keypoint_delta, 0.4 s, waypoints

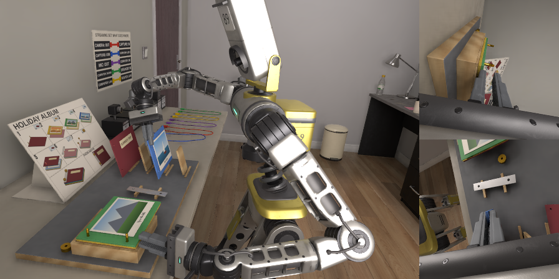R -202 367 965, 19 88 -44, -95 27 13, 5. L -137 470 566, -93 -1 36, 1 -100 0, 13. Base. Camera 545, 1 34 94, 100 -4 0

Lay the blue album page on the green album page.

R484466397490504501499500500 L504483504502491501500491501 B500500500
